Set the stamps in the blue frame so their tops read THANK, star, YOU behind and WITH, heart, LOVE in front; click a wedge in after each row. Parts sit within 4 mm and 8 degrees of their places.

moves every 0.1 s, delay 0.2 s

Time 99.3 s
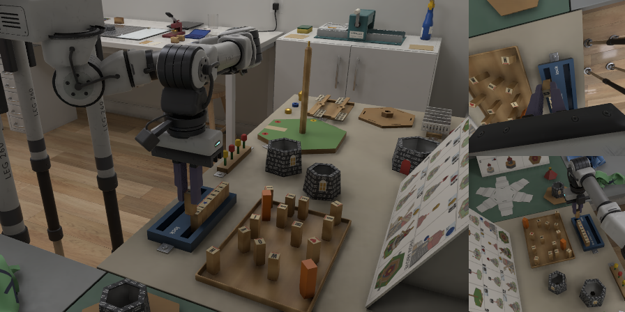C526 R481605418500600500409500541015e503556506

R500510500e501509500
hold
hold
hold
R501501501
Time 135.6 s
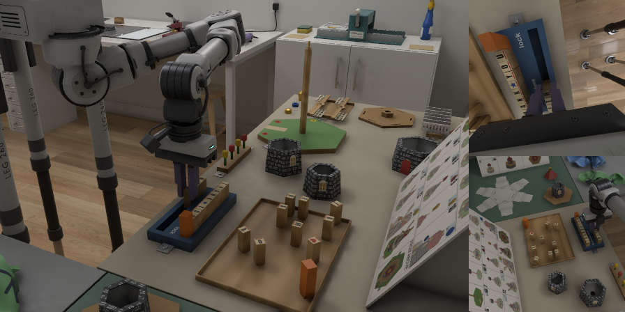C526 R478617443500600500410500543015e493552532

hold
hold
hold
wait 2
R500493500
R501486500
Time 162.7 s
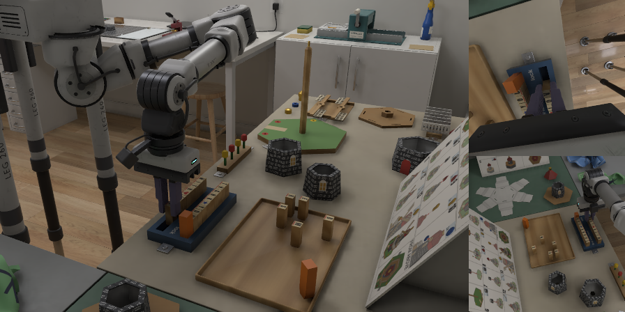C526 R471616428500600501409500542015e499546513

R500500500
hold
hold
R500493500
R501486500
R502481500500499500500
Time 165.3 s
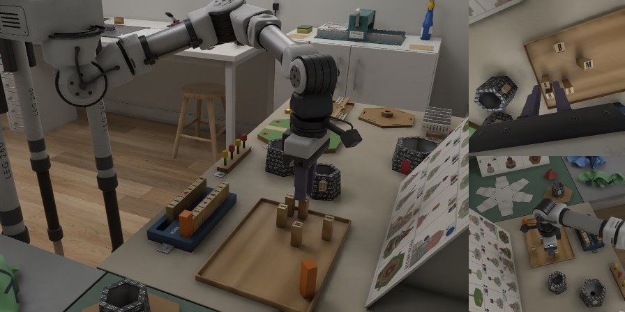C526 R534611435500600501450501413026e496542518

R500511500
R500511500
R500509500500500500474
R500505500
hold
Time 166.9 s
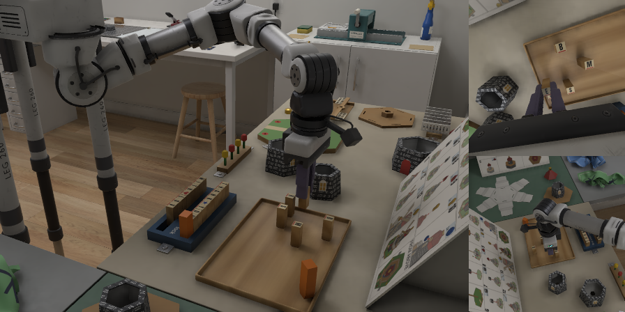C526 R534609436501600501450501413015e496542518

R472482495500499500500e497495504
R459490492500498500500e499501504
R450496490500498500500e501506503
R446499489500498501500e501502500
R443500488500498501500
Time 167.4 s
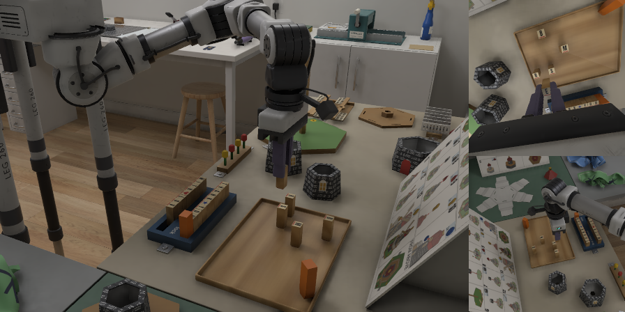C526 R520598433501600501452501412015e495540520

R443500488500498501500
R444501489500498501500e505506489
R444502489500498501500e508510485
R446507489500498501500e506502481
R449511489500498501500e504496478
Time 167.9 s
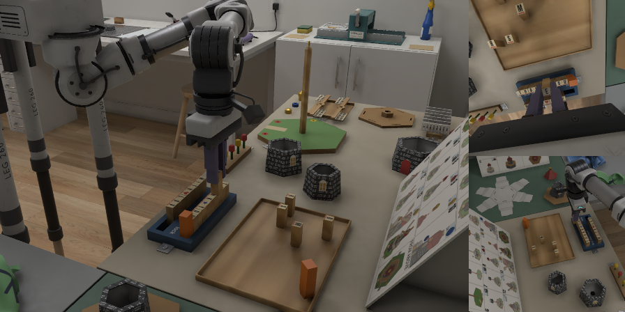C526 R489598426500600500455501411015e496540518

R459520491
R472526494
R485525497
R495519499
R499510499
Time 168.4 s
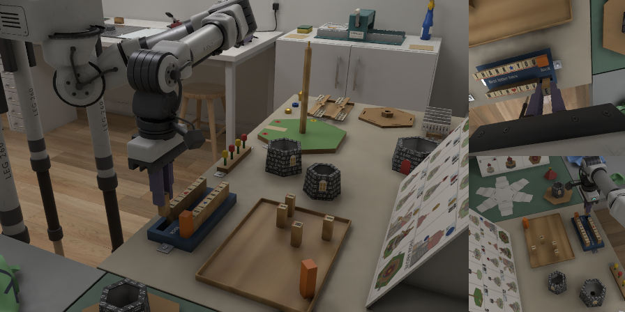C526 R468608421500600501457501410015e498541507

R500503500500499500500
hold
hold
R501501501
R501502501
R500505501
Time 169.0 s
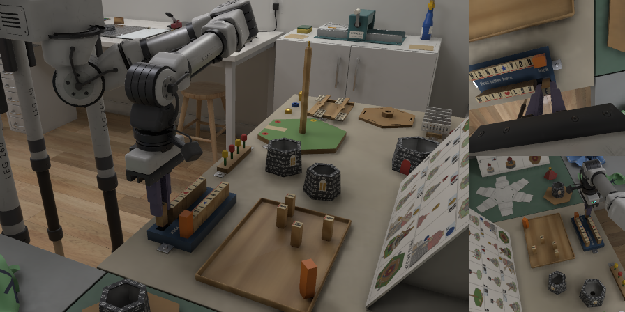C526 R468612421500600501458500409015e499543506

R500507500
R500508500
R500507500
R500507500
R500505500500500500511
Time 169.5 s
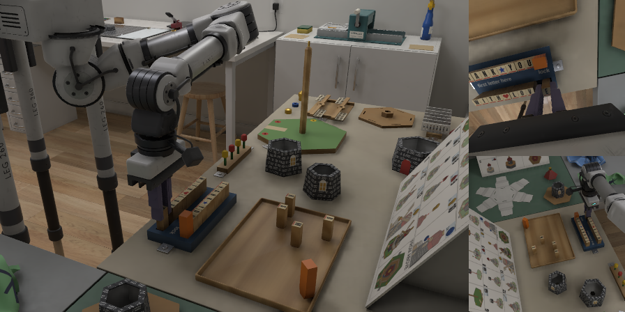C526 R468614422500600501458501409015e500544506

R500503500
hold
hold
hold
hold
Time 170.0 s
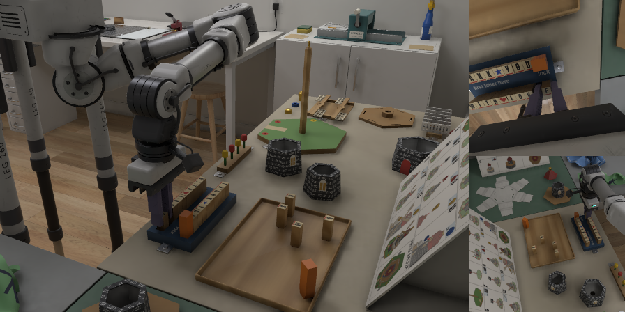C526 R468617422500600501458501409026e500545506

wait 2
R500493500500502500500
R500486500500505500500
R500483500500513500500
R500486500500524500500
R500491499500536500500
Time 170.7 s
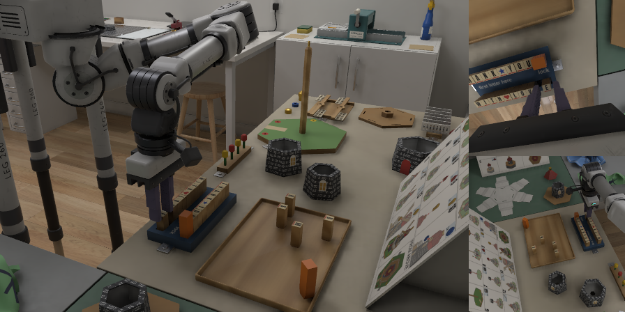C526 R468613422500600501453500412026e500544506

R500495499500544500500
R500498499500548500500e505517498
R500499499499550500500
R500501499499550500500
R499504499500547500500
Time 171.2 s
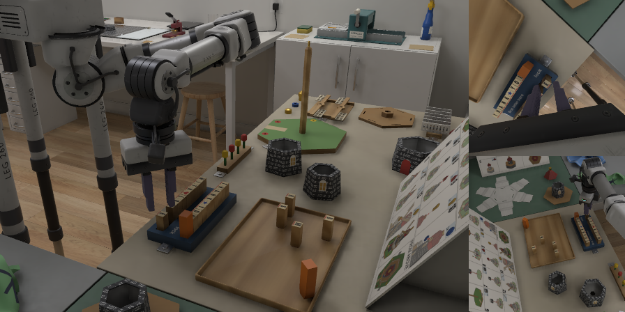C526 R468609421500600501405500468026e501548506

R499508499500540499500
R500512499500531500500
R500515499500518500500
R500516500500508500474
R499510500
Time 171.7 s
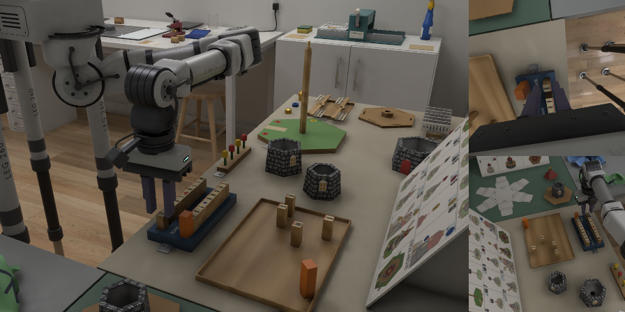C526 R467613421500600501408499539026e503556505

hold
R500500500
hold
hold
hold
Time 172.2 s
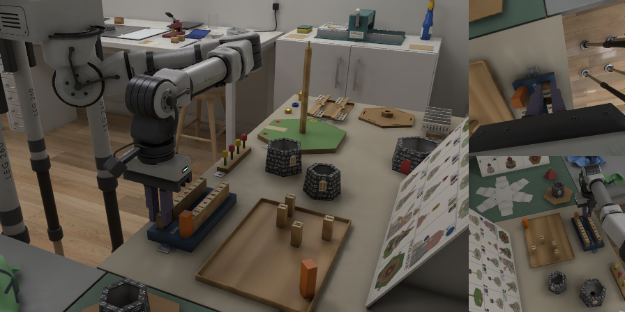C526 R467617421500600501409500542015e503558505

R501499502
R502499505
R503499506
R503500506
R503501506
R503501506500500500511
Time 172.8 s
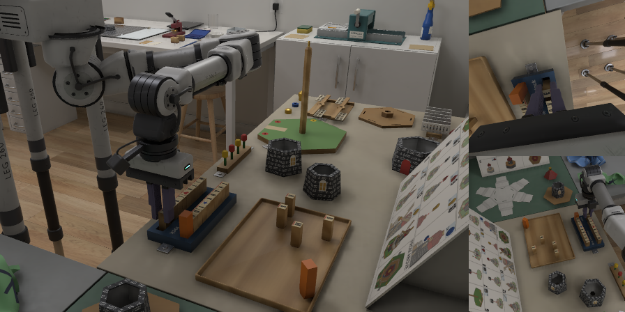C526 R468616423500600500409500542015e503558507

hold
hold
hold
hold
hold
R500493501
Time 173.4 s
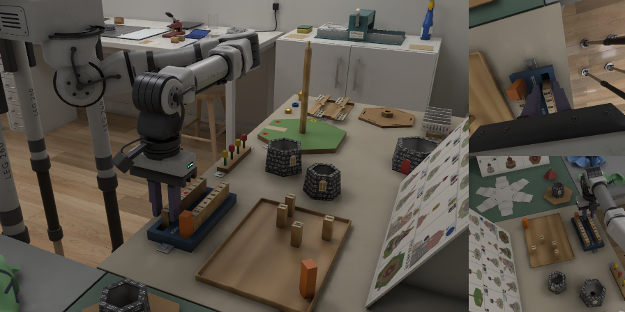C526 R469617424500600500409500542026e502559510

R501485500
R502478499
R504476497500498500500e499492498
R513482491500495500500
R523490483500491500500
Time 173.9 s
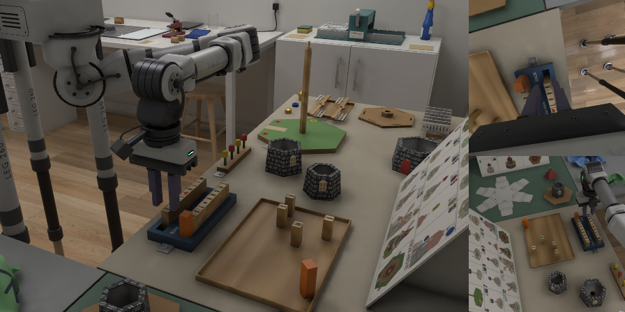C526 R470609424500600500409500542026e502556510

R535496474501487500500
R543499468500484500500
R547500466500482500500
R548500465500482499500
R548500465500482499500
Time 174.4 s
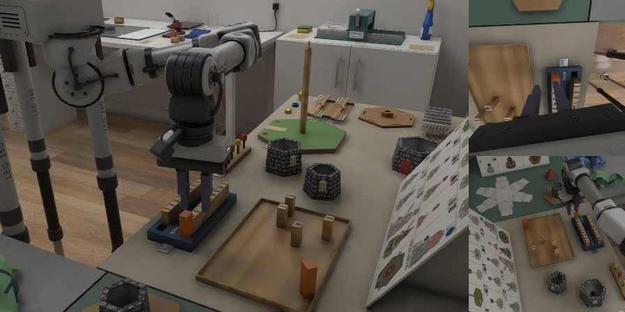C526 R487606412499600501402499521026e502554503

R548501465500482499500
R548501465500481499500
R548501465499482499500
R545502467499483499500
R540503470500485499500
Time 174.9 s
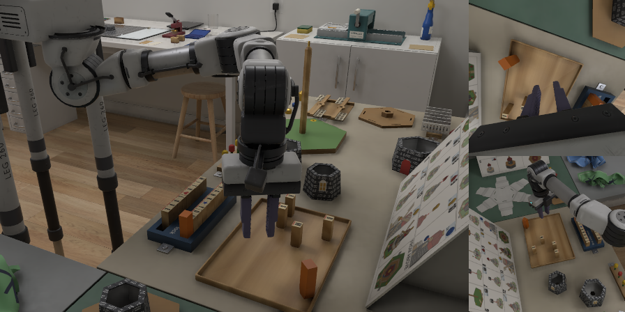C526 R513605394500600501401500487026e503553486

R529505478500489499500
R518507487499493499500
R509505494
hold
R500500499500500500500
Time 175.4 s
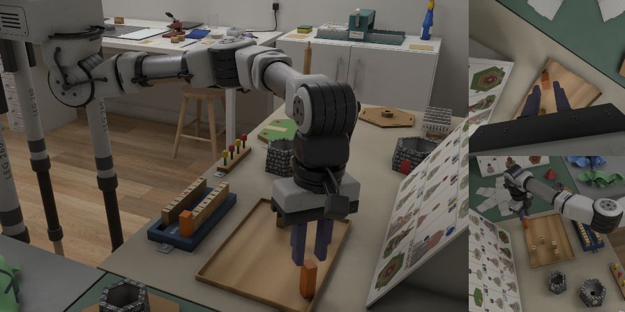C526 R529607383500600501406500466026e500555469

hold
hold
R499506500
R499512500500501500500
R500514500
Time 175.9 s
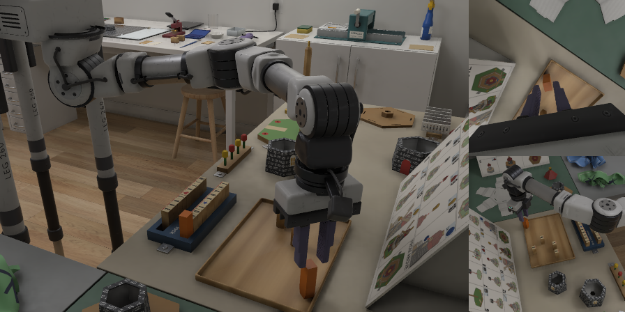C526 R529608382500600501406500466026e500556468

R500513500500501500474
R500508500
hold
hold
hold
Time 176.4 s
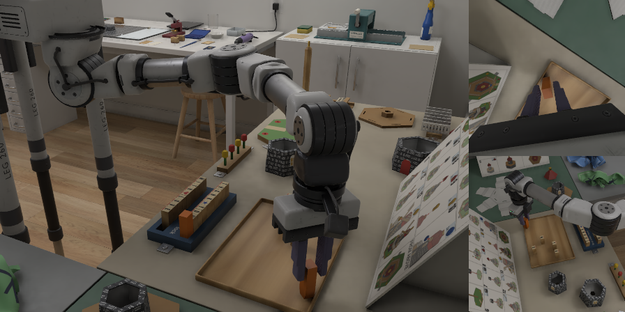C526 R529614382500600501405500468016e501558469

hold
hold
hold
R494493504500502500500
R487484508500504500500
R477473515500508500500
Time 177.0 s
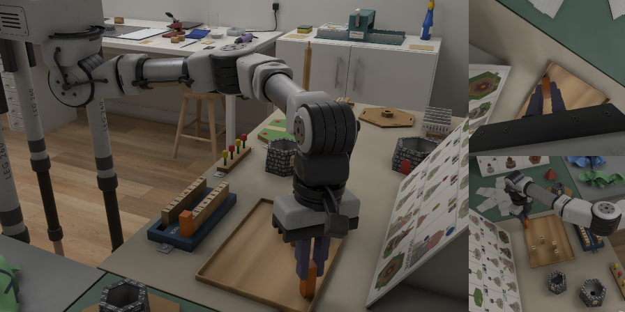C526 R529613382500600501405500468015e501558469

R467467521500512500500e503484528
R460467526500514500500e503485531
R456471528500516500500
R454480529501517501500
R454489529501517501500
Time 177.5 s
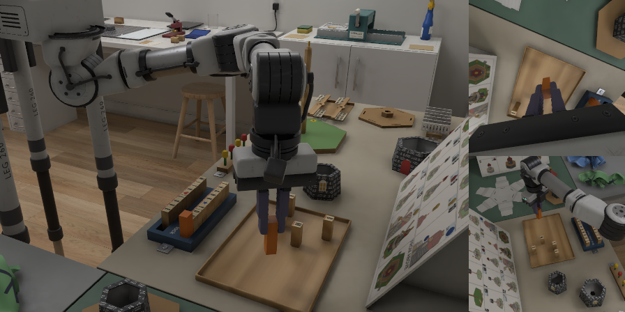C526 R512599392501600500401501487015e502551481

R454495529501516501500
R454499529500516501500
R454501529500517501500
R455502528500517501500
R457506526501515501500
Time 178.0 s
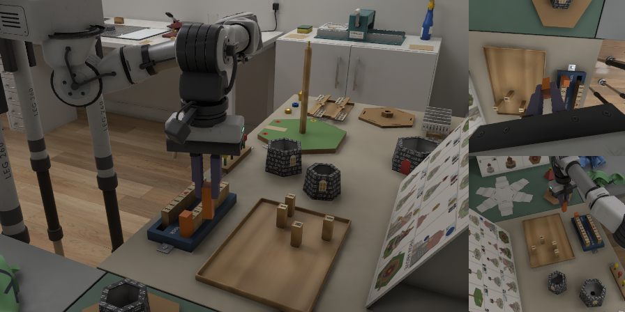C526 R487594407501600500402501518015e502548496

R461511524501513501500
R472520517500510501500
R483526510500507501500
R492525504
R497519502e502512500
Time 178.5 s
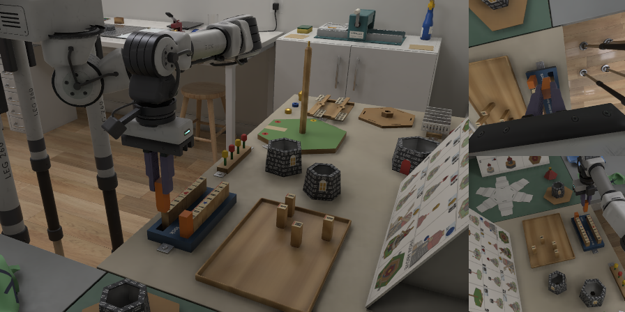C526 R468602419500600500409500542015e502552503

R499510500e501507499
Re501504500
R500500500
hold
hold
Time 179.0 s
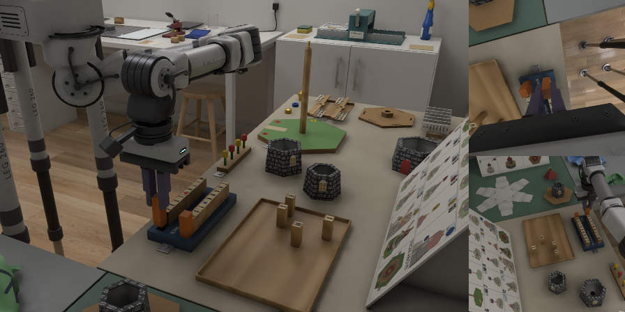C526 R467608420500600501409499542015e503555503

R502502500503500506500
R503504500505500511500
R503505500504500509500
R502504500503500505500
R503503499
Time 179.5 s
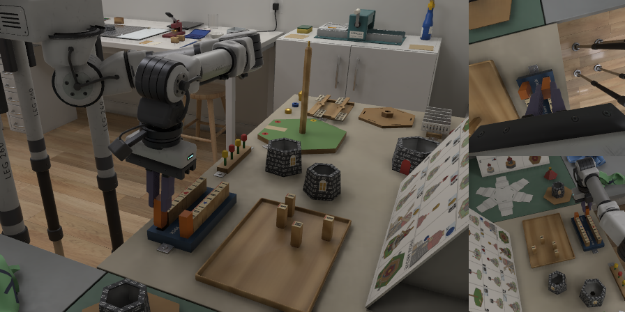C526 R468609420490599505410488542015e503558503

R504502499500500499500
R500502500497500495500
R497504502496500492500
R496506502496500492500
R496508502497500494500
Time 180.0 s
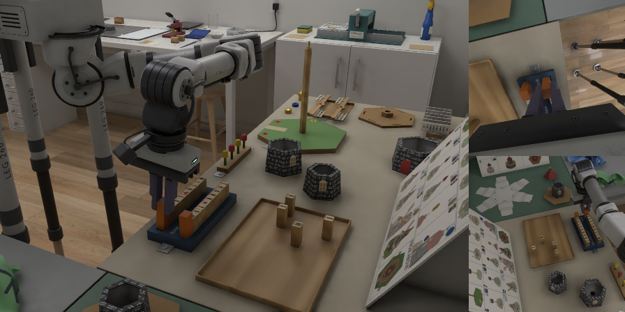C526 R468610420492600504410491542015e503559503

R497509502498500497500
hold
hold
R499505501
R498501501
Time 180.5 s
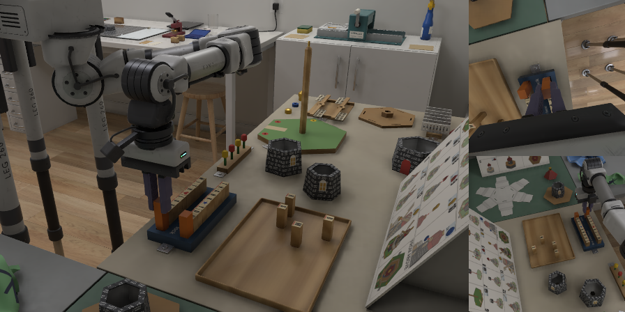C526 R467610420501600500409501542015e503556504

R498498500
R498495498
hold
hold
hold
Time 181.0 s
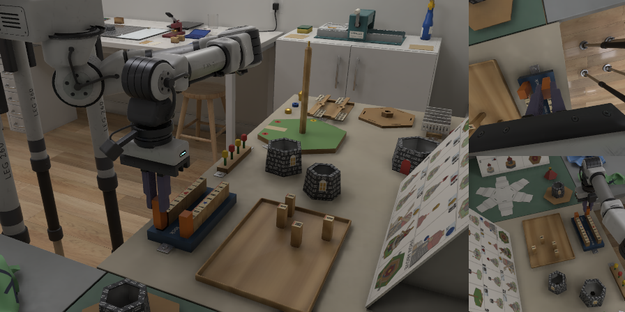C526 R467609420500600500409500542015e503556504

R503501500503500506500
R504502501506500511500
R504504501505500510500
R502504500
R503503499501500501500
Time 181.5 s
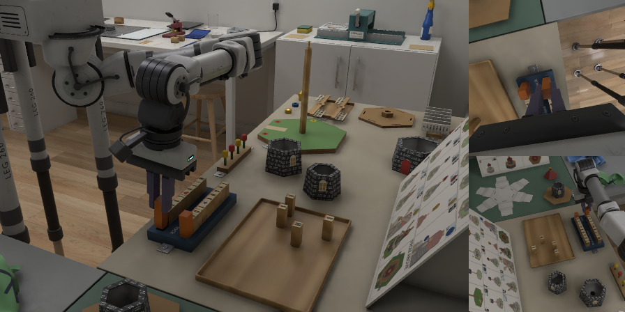C526 R468610420488599506410487542015e503559503

R504502499500500499500
R501503500498500496500
R499504501495500491500
R498505502495500490500
R498506502496500492500
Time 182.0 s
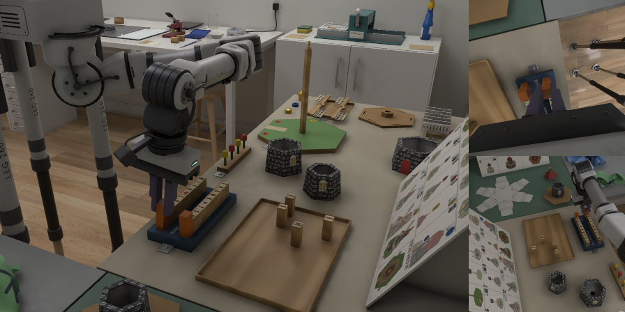C526 R468611420491599505410489542015e503559503

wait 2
R500500500
hold
R500501500
R500505500
R499509500
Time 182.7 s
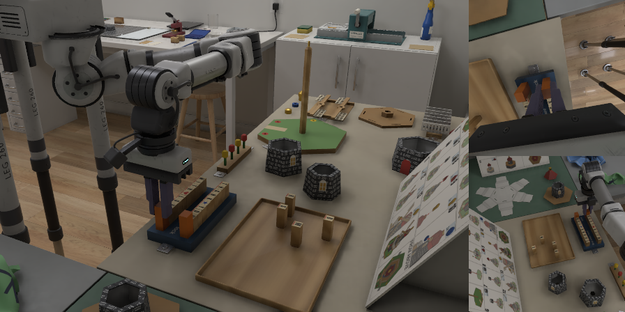C526 R467613421499600501409499542015e503557505

R499511500500500499500
R500513500
hold
hold
R500508500
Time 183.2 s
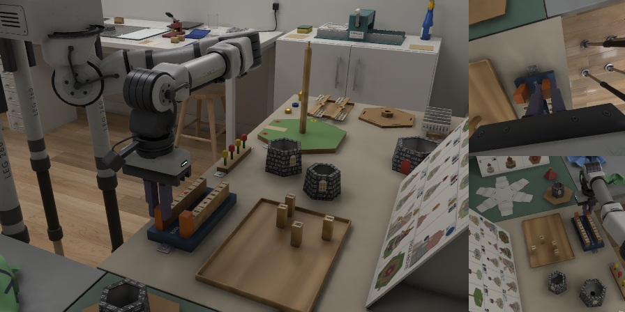C526 R467614421501600501409500542015e503557504

R500503500
R500500500
R500499500
hold
hold
hold
R500500500
R500502500500500500515
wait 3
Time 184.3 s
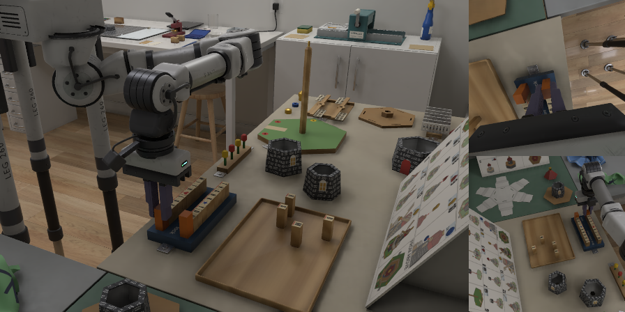C526 R467614421500600501409500542015e503557504

hold
hold
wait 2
R500492500
R500482500500500500532
R500470500
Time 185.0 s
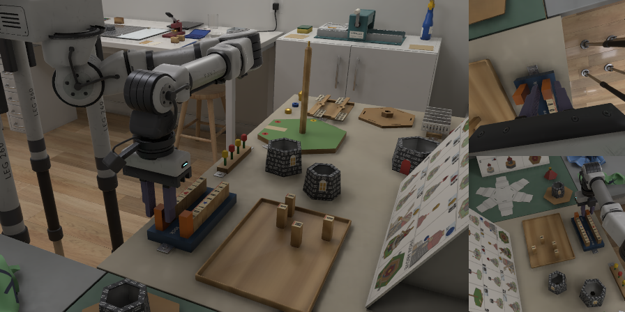C526 R467615421500600501409500542030e503557504

R500461499500500500540
R499454496500500500540
R497452493500500500540
R496454491501500500540
R495460490501500500540e496482485
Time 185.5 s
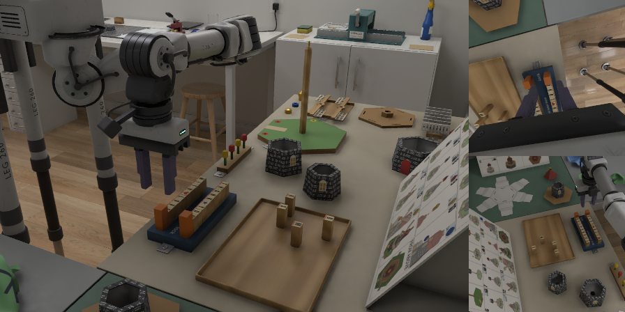C526 R467597420500600500409500542045e501549504

R496470492500500500536
R498480494
R499490497
R499497499
hold
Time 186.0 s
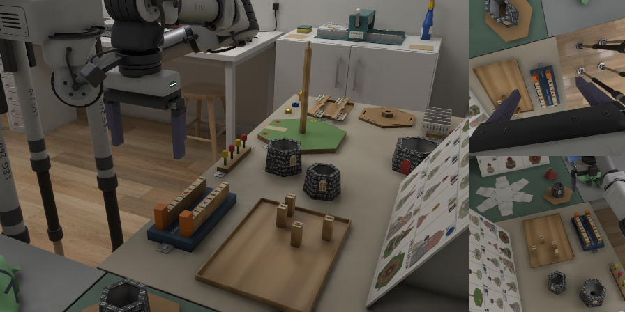C526 R465578415500600500409500542110e499540498

hold
hold
hold
hold
hold
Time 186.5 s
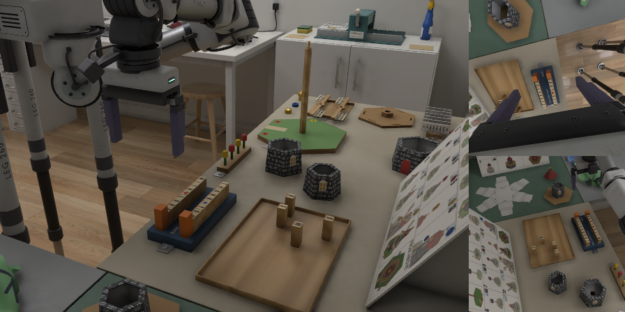C526 R465577415500600500409500542110e499539497

hold
hold
hold
